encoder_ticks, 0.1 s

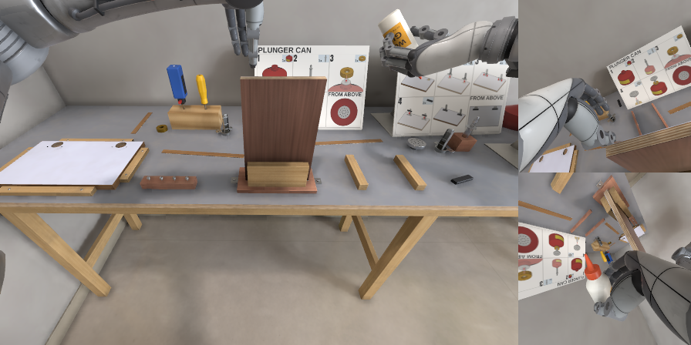R joints 53 44 4 89 -94 71 34, 728 -222 349, 92 35 16, -21 80 -57, 37, tips 14 24 134, 25 76 135, 7 77 135, -11 72 131. L joints 104 53 -65 110 70 -100 95, 664 96 331, 17 -4 -99, -94 -31 -15, 43, tips 14 -20 134, 25 -80 136, 6 -80 135, -11 -79 131. Torso joints 566. Base. Camera 140 10 453, 75 10 -65, 13 -99 0
2653,2544,2091,3064,976,2856,2439,37,14,24,134,25,76,135,7,77,135,-11,72,131,3233,2647,1305,3298,2842,912,3126,43,14,-20,134,25,-80,136,6,-80,135,-11,-79,131,566,0,0,2048

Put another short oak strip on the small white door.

2652,2544,2091,3065,975,2855,2440,22,17,53,125,24,60,130,6,66,132,-11,72,131,3217,2695,1297,3307,2791,915,3171,44,13,-20,134,25,-81,136,6,-81,135,-11,-81,131,567,0,0,2048
